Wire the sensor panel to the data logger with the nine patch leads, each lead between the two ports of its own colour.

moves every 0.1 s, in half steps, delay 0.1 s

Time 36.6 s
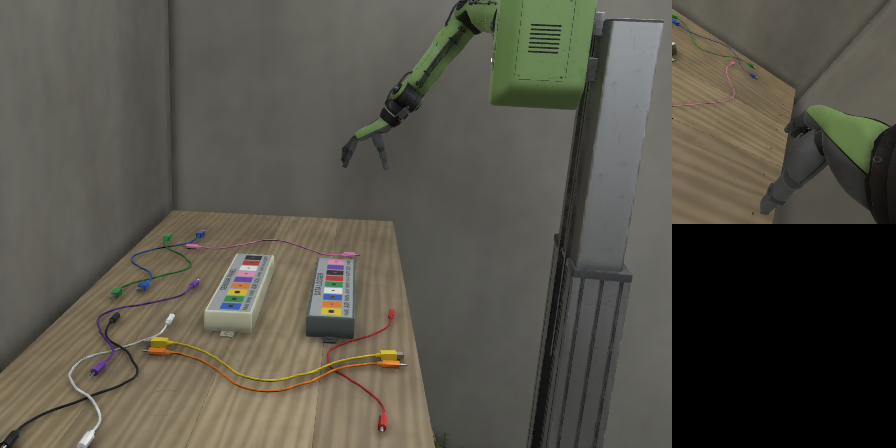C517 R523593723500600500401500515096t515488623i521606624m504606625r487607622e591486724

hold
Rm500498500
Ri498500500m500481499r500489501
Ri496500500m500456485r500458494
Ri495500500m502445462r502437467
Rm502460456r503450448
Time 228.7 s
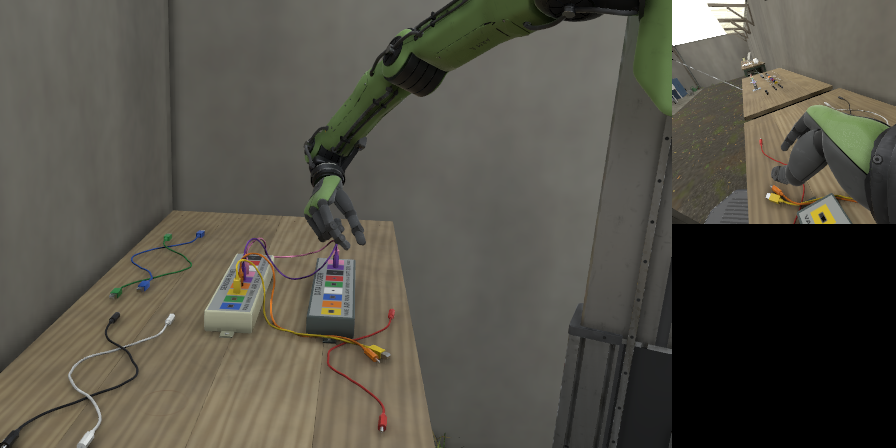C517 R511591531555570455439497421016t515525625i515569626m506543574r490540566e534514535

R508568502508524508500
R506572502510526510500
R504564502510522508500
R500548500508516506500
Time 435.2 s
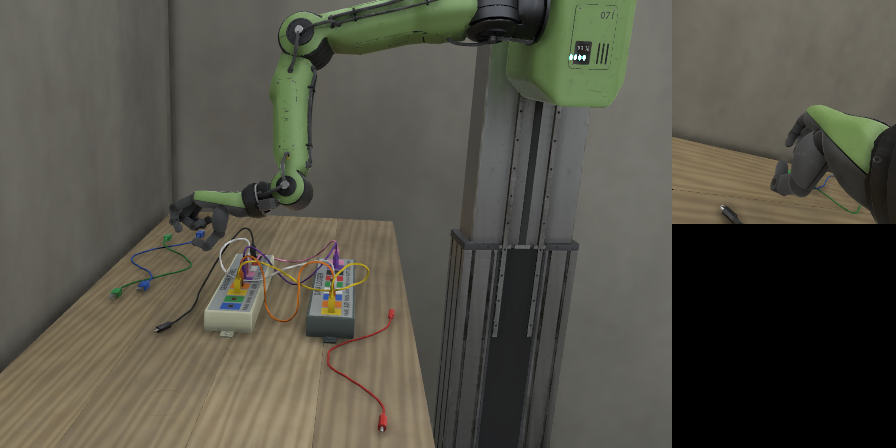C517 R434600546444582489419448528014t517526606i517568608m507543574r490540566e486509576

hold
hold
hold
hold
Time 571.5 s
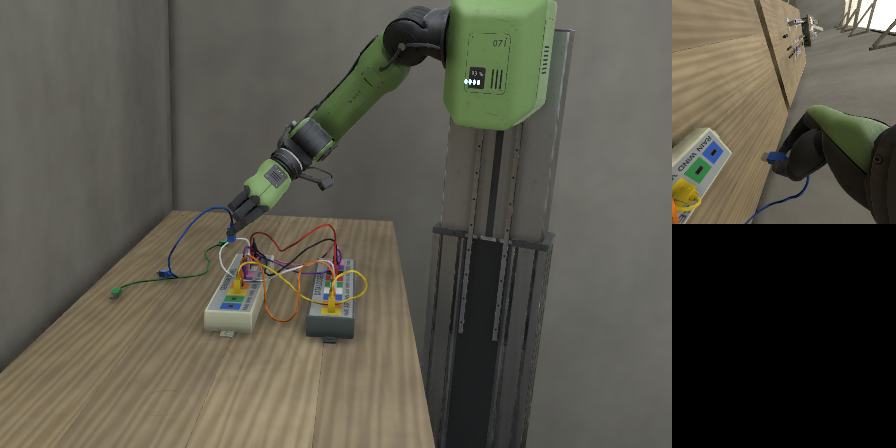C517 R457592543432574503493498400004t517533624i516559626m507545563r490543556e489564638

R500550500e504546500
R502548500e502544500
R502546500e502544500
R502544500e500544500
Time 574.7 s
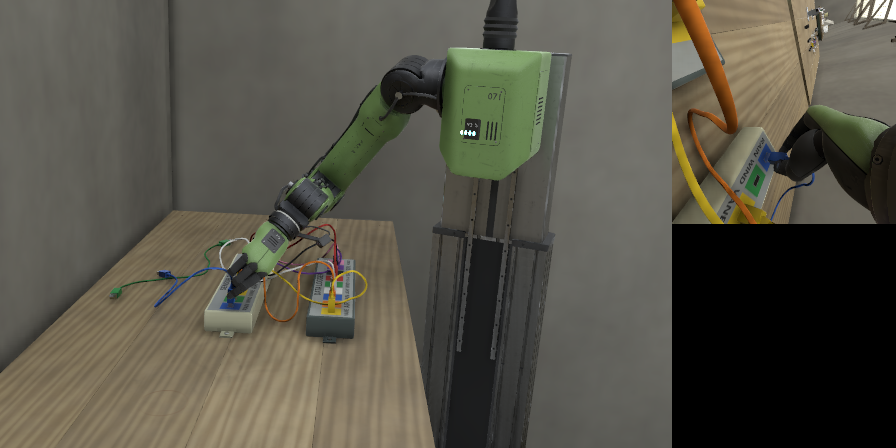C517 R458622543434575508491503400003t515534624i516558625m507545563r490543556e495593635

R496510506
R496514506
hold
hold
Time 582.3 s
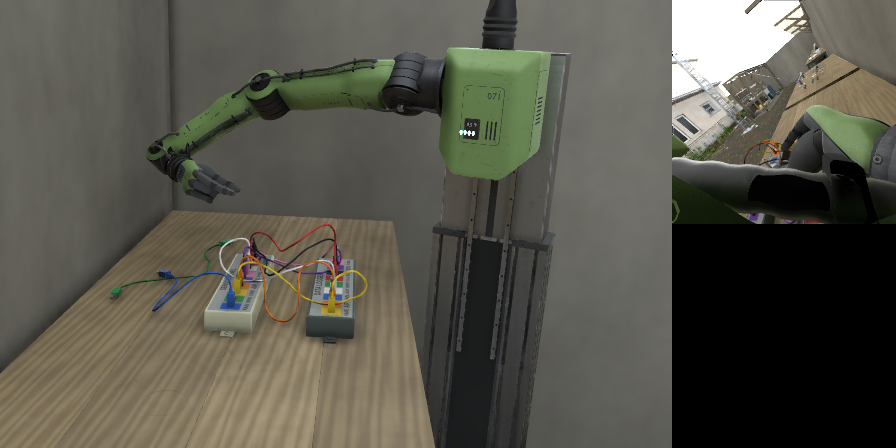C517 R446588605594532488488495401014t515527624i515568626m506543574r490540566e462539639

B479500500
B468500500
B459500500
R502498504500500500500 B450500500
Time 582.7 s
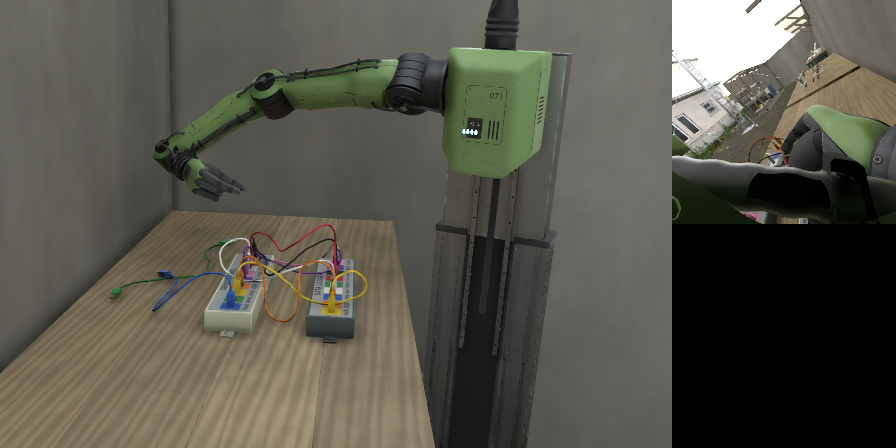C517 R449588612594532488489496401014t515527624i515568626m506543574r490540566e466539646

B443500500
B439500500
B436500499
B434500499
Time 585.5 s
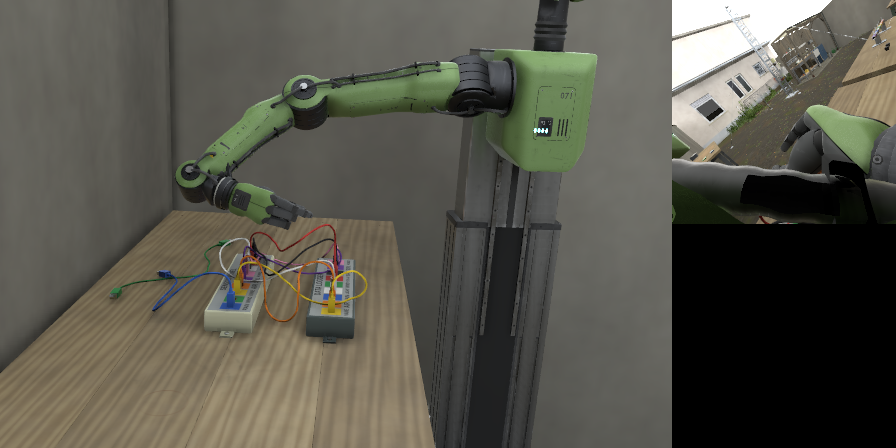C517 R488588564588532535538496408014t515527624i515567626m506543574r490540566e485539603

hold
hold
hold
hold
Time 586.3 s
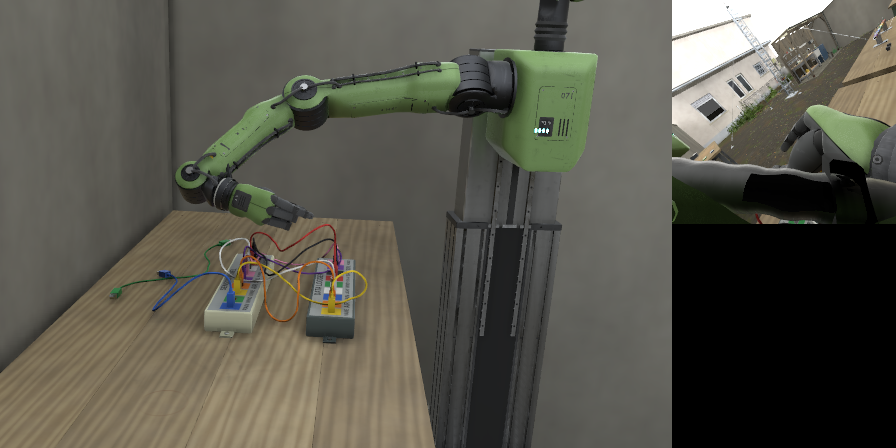C517 R487588565588532535538496408014t515527624i515567626m506543574r490540566e485539602

R500476500e500476500
R502462500e500462500
R504454500e500456500
R502458500e500456500
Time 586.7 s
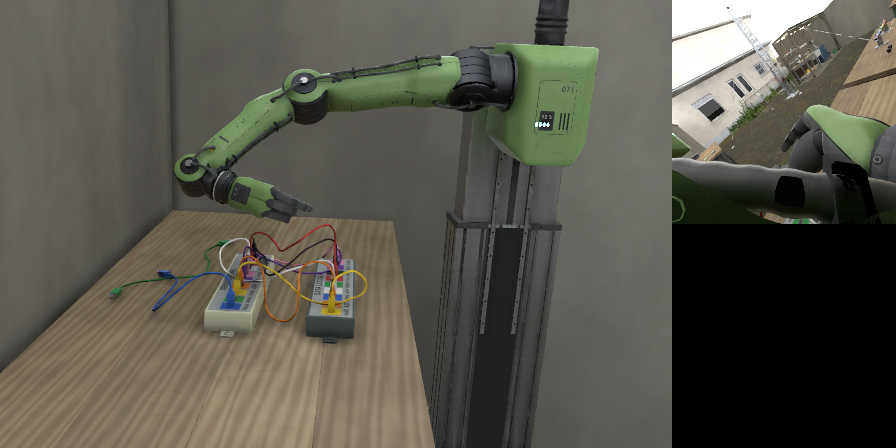C517 R487583565588532535538496408014t515527624i515567626m506543574r490540566e485535602

R502470500e500468502
hold
hold
hold
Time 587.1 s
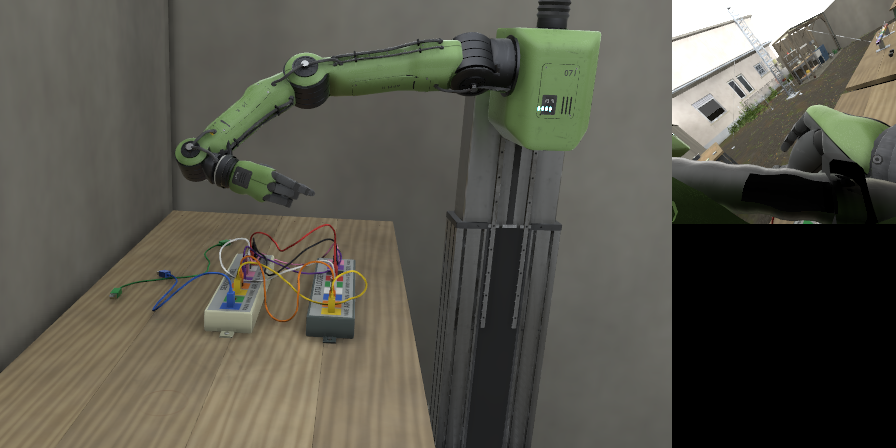C517 R488577565588532535538496408014t515527624i515567626m506543574r490540566e485528602

hold
R500498500
R494502504502502502500t500498500i500501500
R472512514506510512500
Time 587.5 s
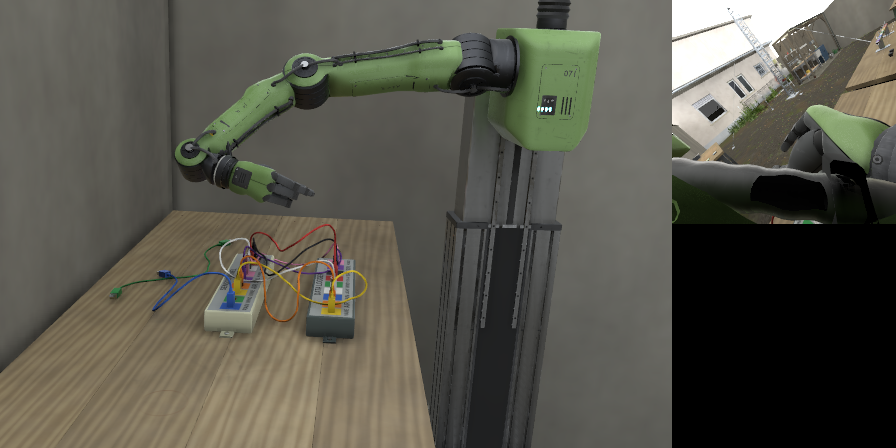C517 R487577565588532535538496408014t515527624i515568626m506543574r490540566e485528602

R444522526510520524500i500501500
R422528537516526534500
R408528545520528542500
R402524547520528548500
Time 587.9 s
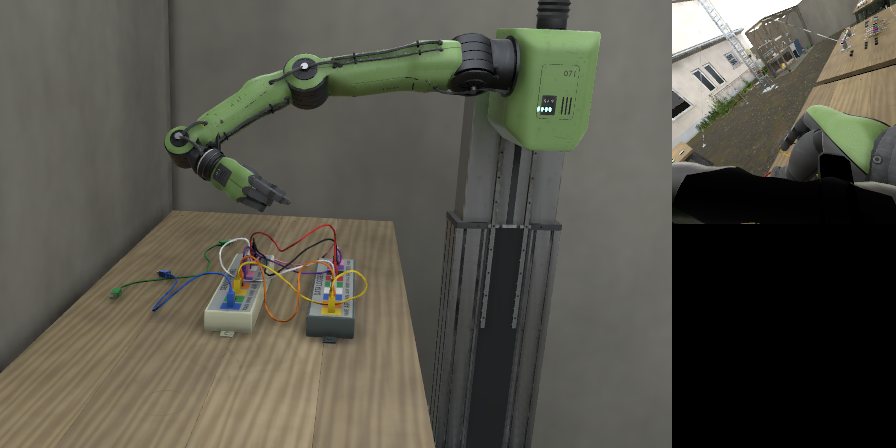C517 R474583571585546525523511403016t515525624i515569626m506543575r490540566e485528603

R398516547520526550500
R396510549518524552500
R396508549516522552500
R396512549514524552500
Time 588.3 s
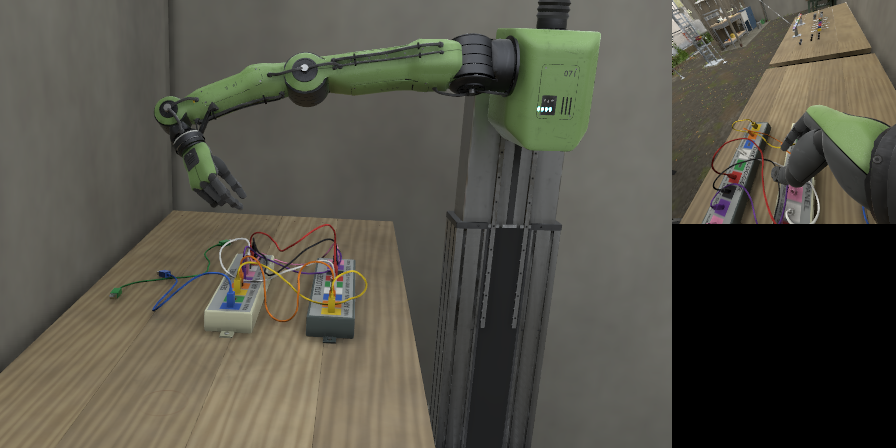C517 R451587581567572518495529404016t515525624i515569626m506543575r490540566e485528605

R396520549510526552500
R400534547506528552500
R408548543506528548500
R424558537506524542500
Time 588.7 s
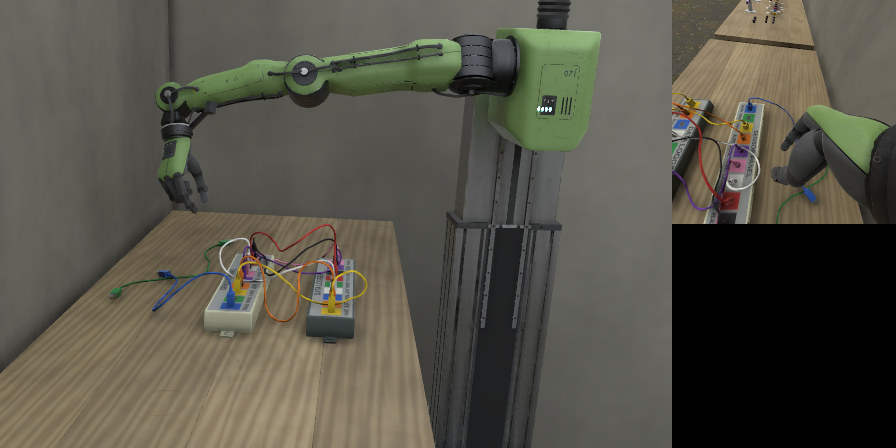C517 R428593591539591513465528411016t515525624i515569626m506543575r490540566e485529609

R440566528504522538500
R454570520500522530500
R470568514494522524500
R482562510492520518500
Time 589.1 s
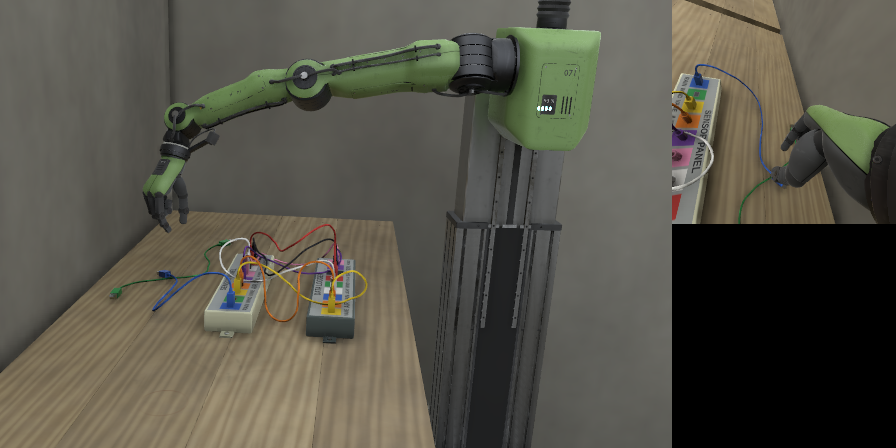C517 R416608597518598510444519419016t515525624i515569626m506543575r490540566e486531614

R492548506492516512500
R498528502494510506500
hold
hold
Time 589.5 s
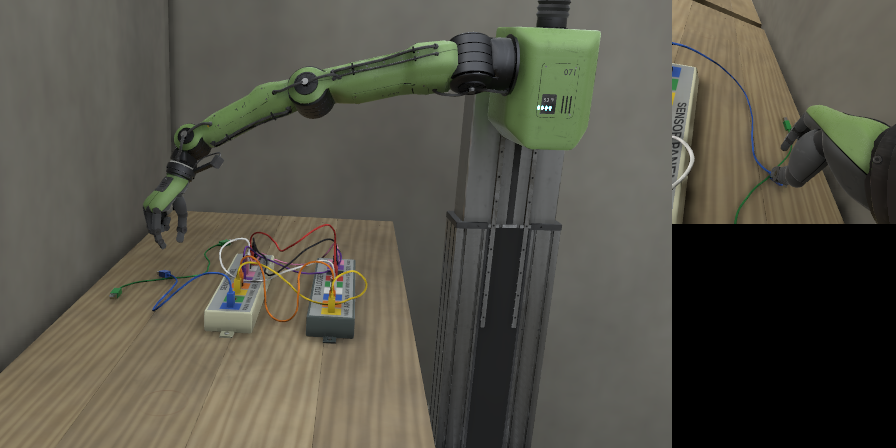C517 R414616598511599504435510424016t515525624i515569626m506543575r490540566e487535618

R500500500
R500500500502498500500
R498502502508492504500
R496504502514488508500
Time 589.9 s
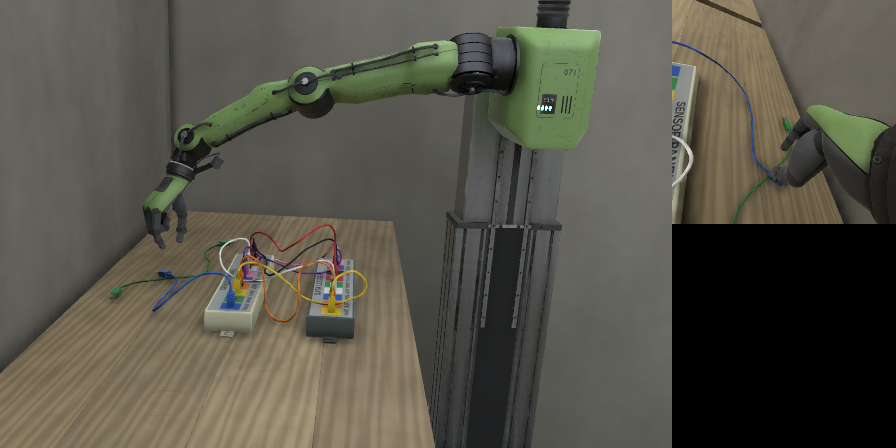C517 R414616598511599505436511424016t515525624i515569626m506543575r490540566e487535618

R496510504518484512500
R494516508520482518500
R492524510518484522500
R492530512514488522500
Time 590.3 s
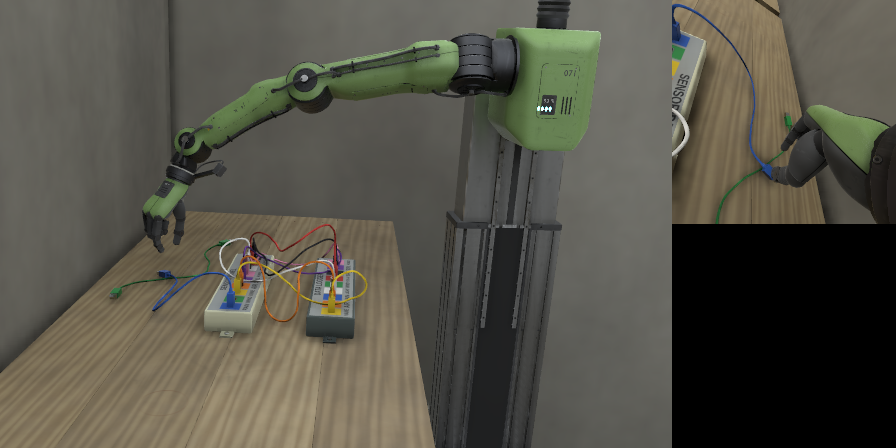C517 R412619600498598519444515418016t515525624i515569626m506543575r490540566e486532617

R494534512510492520500
R496532506510494518500
R498528502510494518500
R500524500510494518500
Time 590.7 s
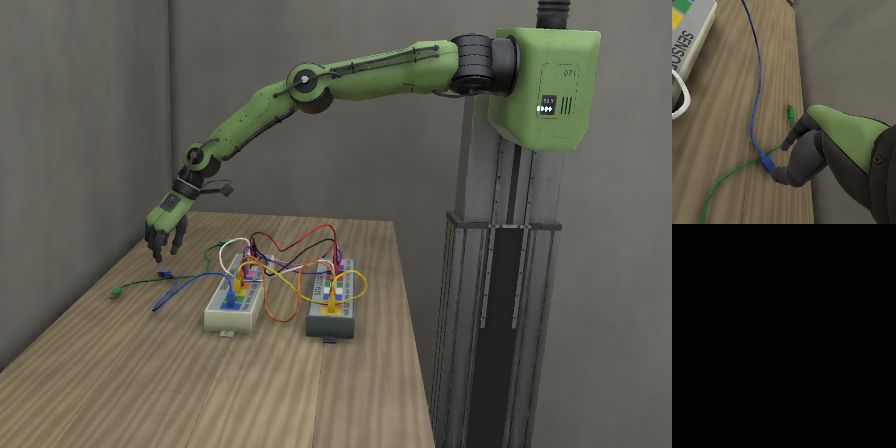C517 R410626602483595527447515416016t515525624i515569626m506543575r490540566e487533618

R500518500508498518500
R498514498508502518500
R496510496506504516500
R496508496504506516500
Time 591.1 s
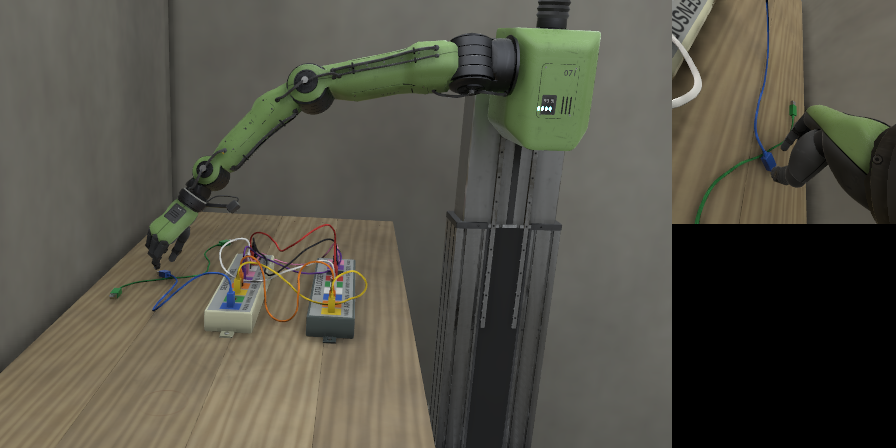C517 R409630602470589533446513417016t515525624i515569626m506543575r490540566e487533619

R498506498504508518500
R500506498504508518500
R502504498502508518500
R504502498502508518500
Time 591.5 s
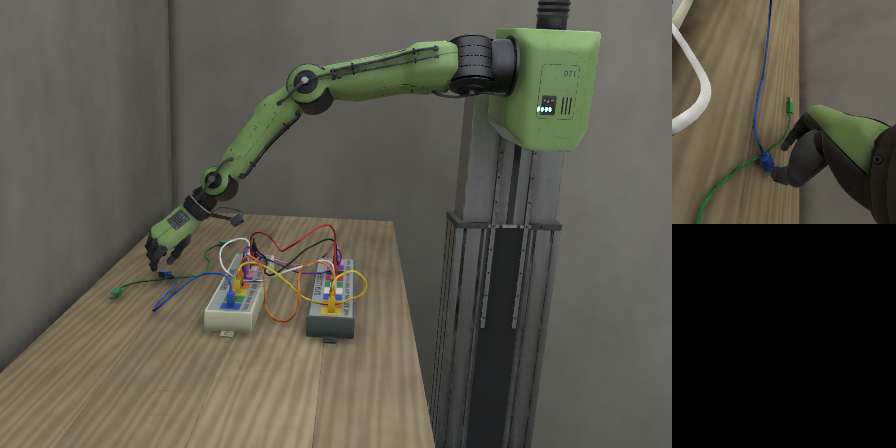C517 R408631602461584538440508420016t515525624i515569626m506543575r490540566e487533619

R506498498504508518500
R506496500504508518500
R508496502504508516500
R510496502502508514500
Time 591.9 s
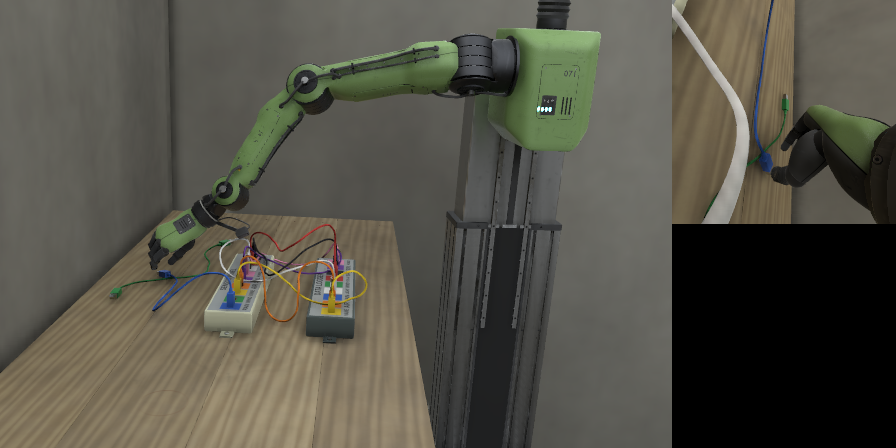C517 R409630602453577543434502425016t515525624i515569626m506543575r490540566e487533619

R508496502500506510500
R506498502498504504500
R502504502496500494500
R498508500492498484500
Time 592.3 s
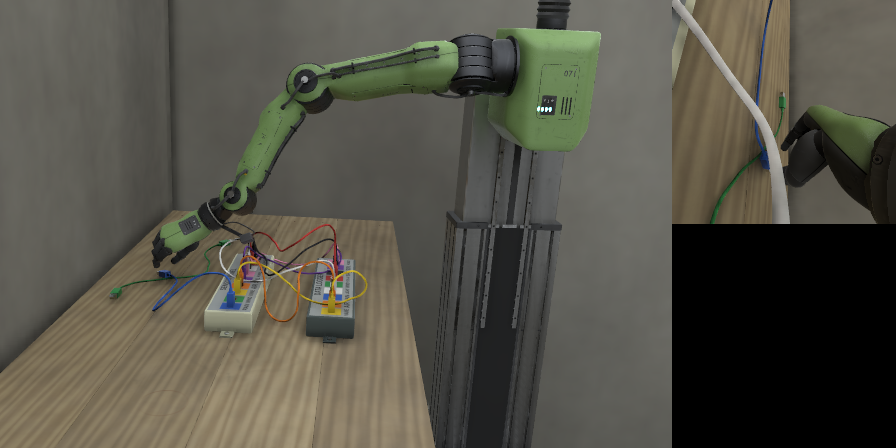C517 R410630602451575545431499428016t515525624i515569626m506543575r490540566e487533619

R498508500492496480500
R498506500492496482500
R498506500490500488500
R500508504490504492500
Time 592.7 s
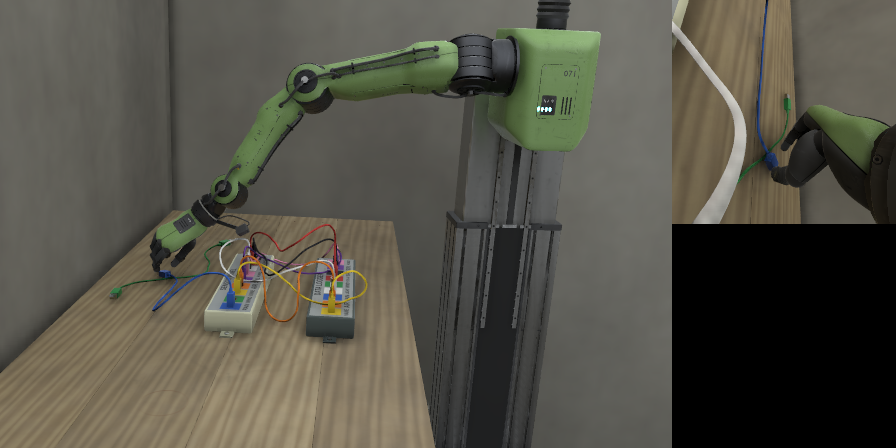C517 R410632602460583539433503426016t515525624i515569626m506543575r490540566e487533619

R500508504490506496500
R498510502492506500500
R500512502496502500500
R500514500498498500500
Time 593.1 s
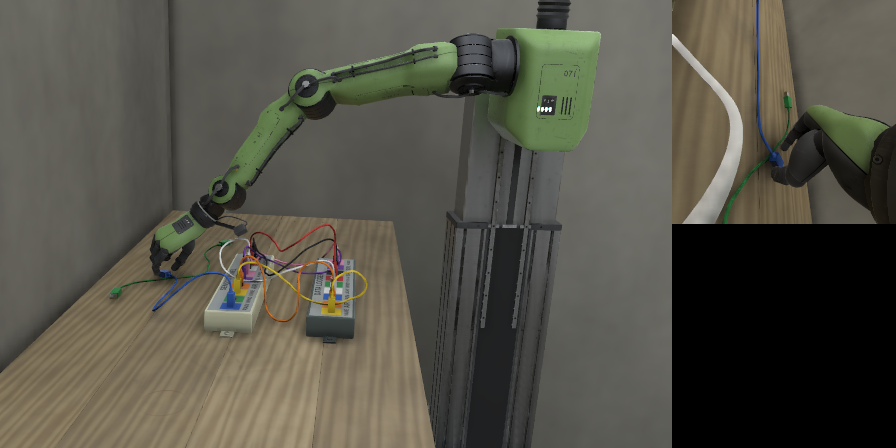C517 R410634603464586535430500429016t515525624i515569626m506543575r490540566e488536621

R500514500
R500512500500498502500
R500506500
hold
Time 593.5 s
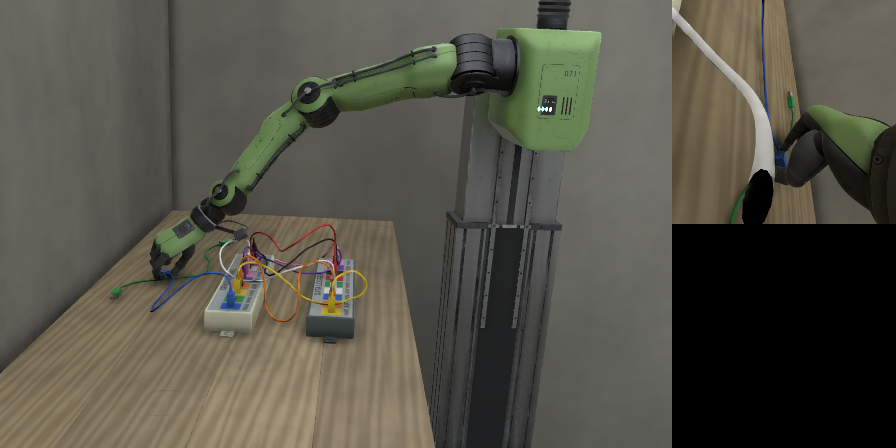C517 R410636602462586534431499427016t515525624i515568625m506543575r490540566e489541623

Ri500501500
hold
Rt500505500i500496500
Ri500497500
Ri500496500
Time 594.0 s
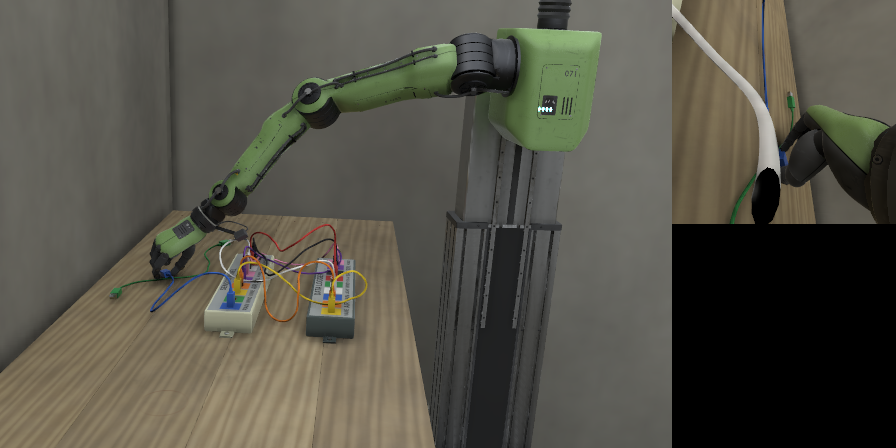C517 R410637602462586534431498427013t515527624i515567625m506543575r490540566e490541623

R502504502500500498500t500504500i500495500
Rt500504500
Ri501494500
Rt500504500i501493500
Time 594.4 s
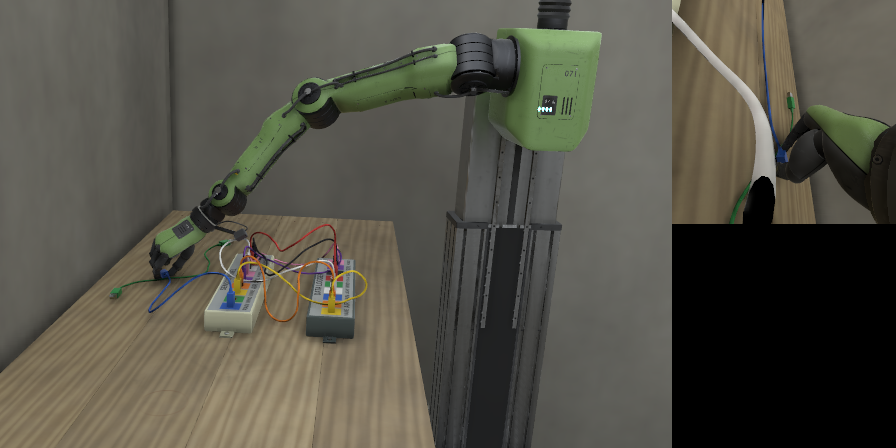C517 R410636602462586534431498427008t515532624i515565626m506543574r490540566e490541623

Rt500504500i501492499
Rt500504500i501497499
Rt500503499i501491498
Rt501508497i502486496m500500498r500500498
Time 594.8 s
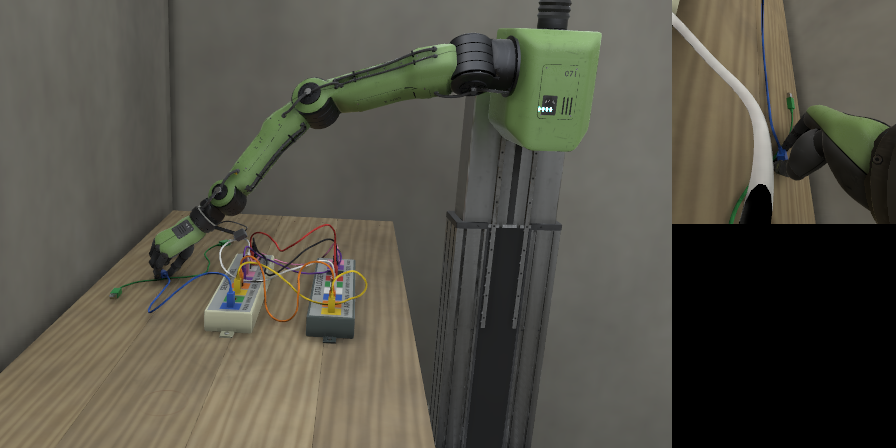C517 R410636602462586534431498427004t515534625i515564626m506543575r490540566e490541623

Rt501512495i503481494m500500497r500500497
Rt501513496i503480494m500500497r500500497
Rm500500497r500500497
Rm500500497r500500497
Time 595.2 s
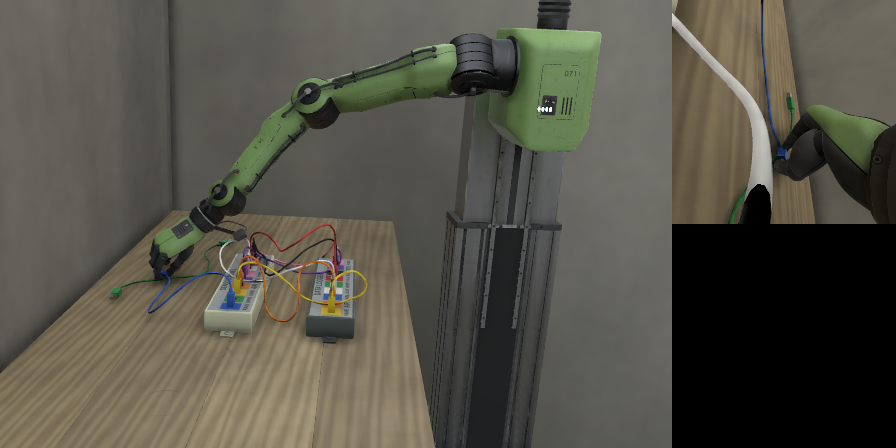C517 R409636602462586534431498427002t515536624i515563626m506543572r490540563e490541623

Rm500500497r500500497
Ri503481494m500500497r500501497
hold
R504498508t501513496m500500497r500501497e502492504
R504484508e502478504
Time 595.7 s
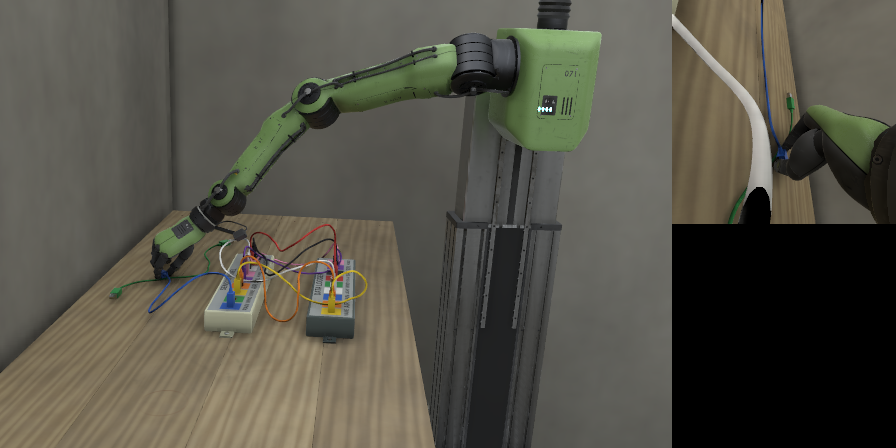C517 R409636602462586534431498427002t515536624i515562627m506544568r490541559e490541623

R504468506i503481493m500500497r500501498e500462502
R504452502e496448498
R504444500t502516495m500501497r500502499e494440494
R502448500e496446496
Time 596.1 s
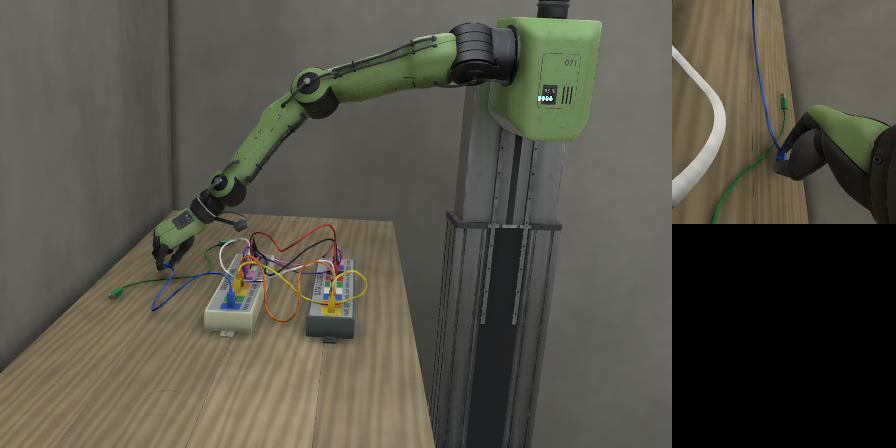C517 R410630603463586534431499428003t514533625i516559626m506544565r490542556e489534623

R500452500e498452498
R500454502e498452498
R502454500e498452498
R502454500e500454500
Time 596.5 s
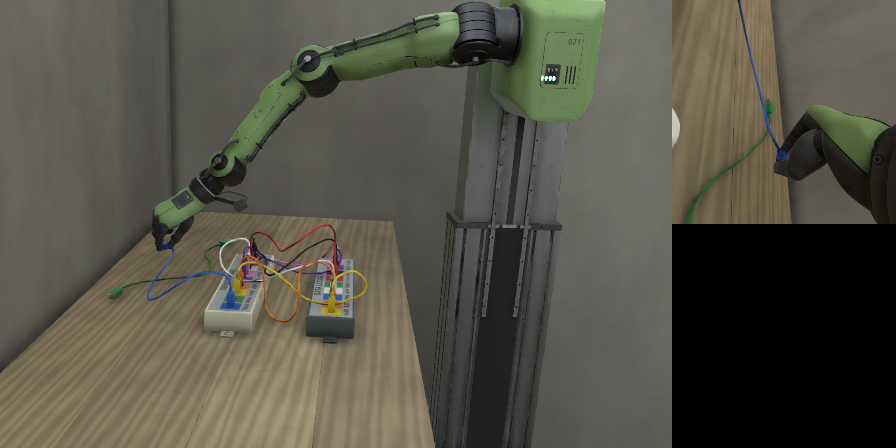C517 R410619602463586534431499428004t514533625i516559626m506545563r490543555e489523623

R502452500e500454500
R502456502e500456500
R500458502e500458500
R500462500e504466504
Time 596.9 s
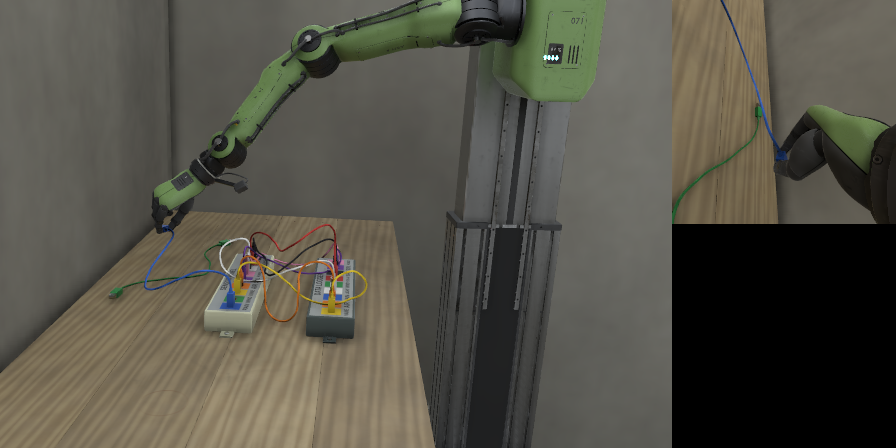C517 R410609602463586534431500428004t514533625i516559626m506545563r490544555e489512623

R502474500e506480506
R502488500
hold
hold
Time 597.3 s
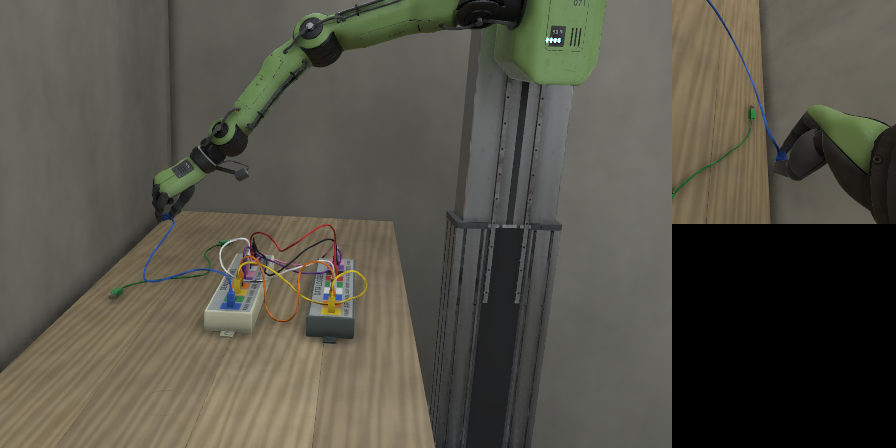C517 R410603603463586534431499427004t514533625i516559626m506545563r490544555e490508623

hold
hold
R502492500504496500500
R502486500510490500500t503524491i505476490m500500501r500499501
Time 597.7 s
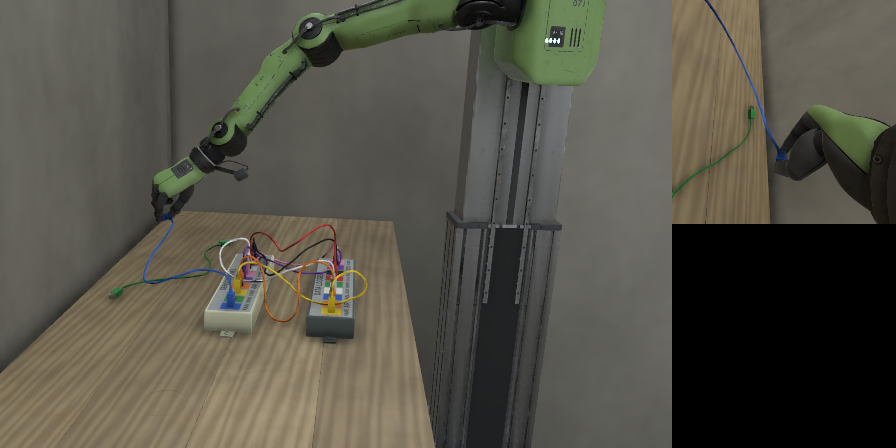C517 R410604602463586534431499427004t514533625i516559626m506545563r490544555e490508623

R502486498512488500500t504532486i506469485
R504490500510490500500i506469484
R502494500t504532485i506469484m500500499
Rr500501499
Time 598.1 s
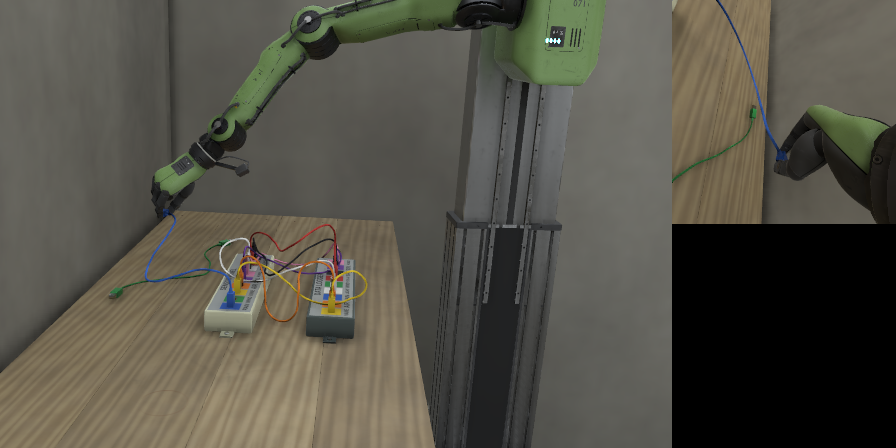C517 R410601602460584538437505423003t514534625i516558626m506545564r490543556e488503622

R500498500500500500500
R502498500
hold
hold
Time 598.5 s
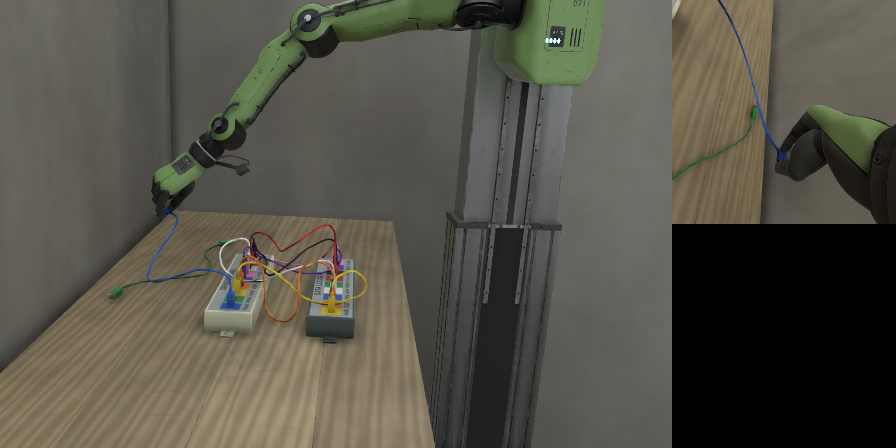C517 R410601602461584538437506422002t513534624i517558626m506545563r490544555e488503621

Rt507532486 B501500500
B507500503
B518500509
B532500517
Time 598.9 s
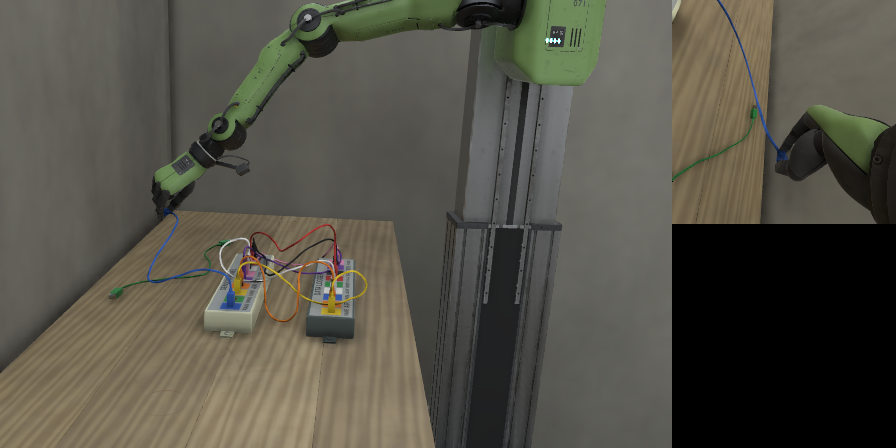C517 R411601601460584538437505422002t513534624i517558626m506545563r490544555e488503620

B544501523
R504498486 B553501528
B558502530
B561502531
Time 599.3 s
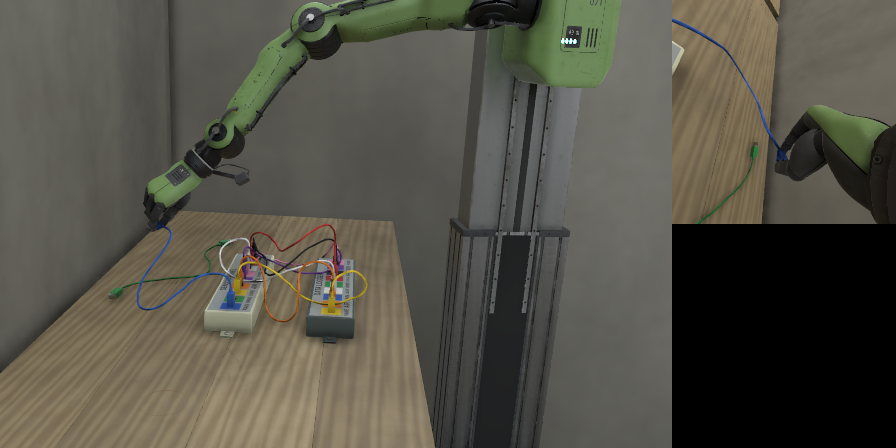C517 R414601570458584535443505418003t513534624i517558626m506545563r490544555e491503594

Rt508532486 B561502530
B559501527
B552501525
B543501522
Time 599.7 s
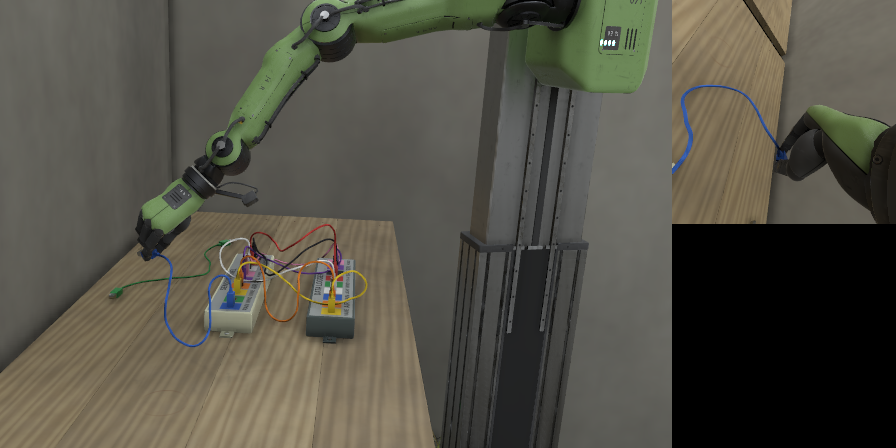C517 R424601526455584531450506414003t514534624i517558626m506545563r490544555e498502557

B532501518
R498498510 B519500509
hold
hold
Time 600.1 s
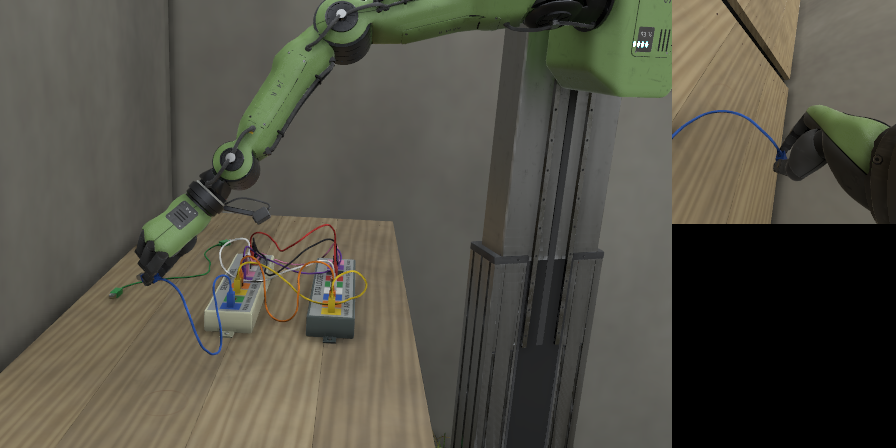C517 R432600501453583529455506411003t515534625i517558626m506545563r490544555e503502537

hold
hold
hold
hold
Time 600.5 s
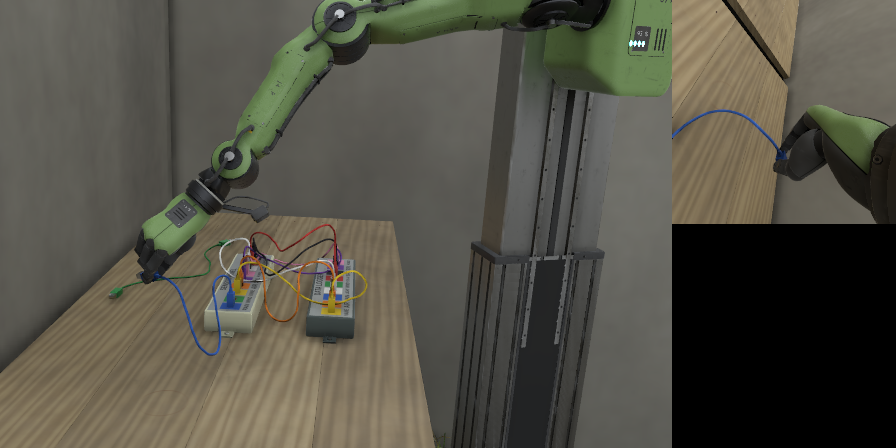C517 R431601503454584529455506411003t515534625i517558626m506545563r490544555e503502537

hold
hold
hold
hold
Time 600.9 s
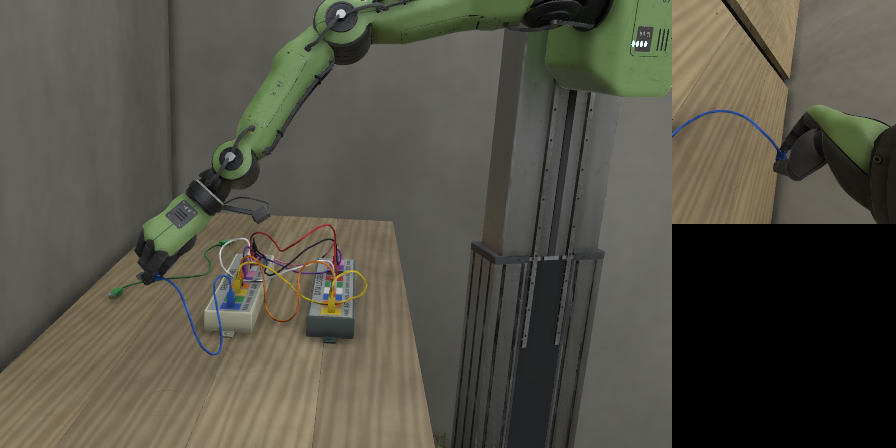C517 R431601503453584529455506411003t515534625i517558626m506545563r490544555e503502537

hold
R506502508510494504500
R512506520520486510500
R518510530528482516500
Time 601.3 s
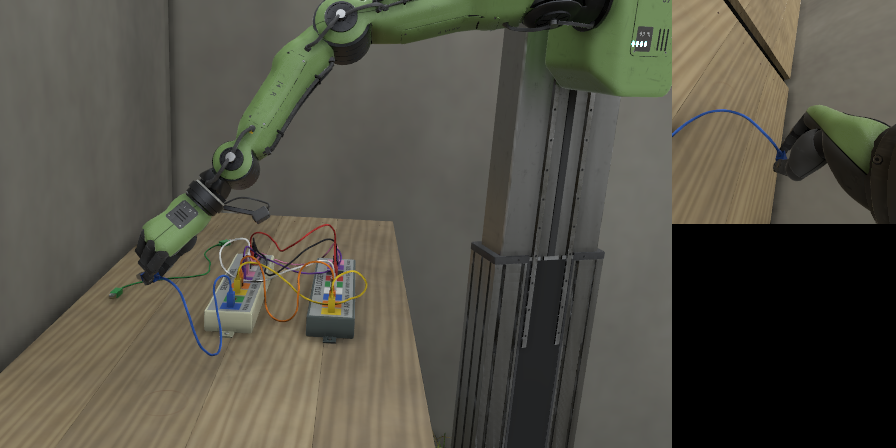C517 R431601503452582530456508410003t515534625i517558626m506545563r490544555e503502537

R522512536532480520500
R524510540536480522500
R524508542536482524500
R526504544538484526500
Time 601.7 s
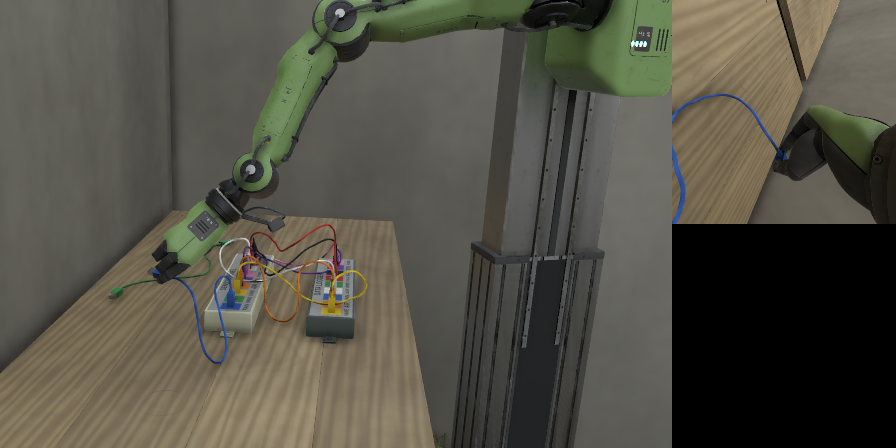C517 R435602511436566540467524408003t515534625i517558626m506545563r490544555e503501539

R526498544538486524500
R526494544540486522500
R526492544540488522500
R528488542542490522500
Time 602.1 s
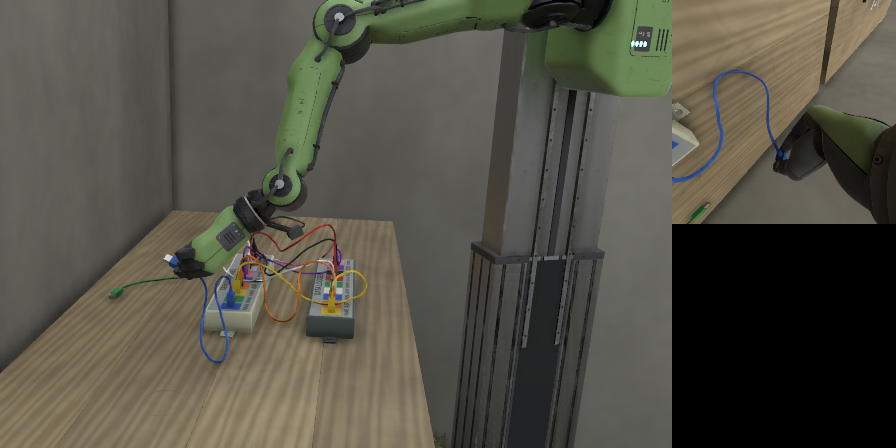C517 R440601520421540547472544415003t516534625i517558626m506545563r490544555e503503543

R528484542542490520500
R528482542544492518500
R528480542544492516500
R532480542544494514500
